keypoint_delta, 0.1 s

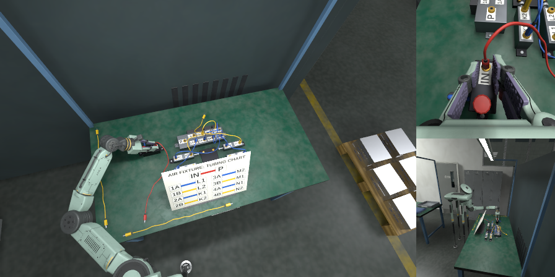R -222 1112 472, 66 70 27, 36 2 -93, 24. Base. Camera 1189, 7 90 43, 100 -8 0

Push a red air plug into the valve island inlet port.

R492491497501501501501501501 B500500500
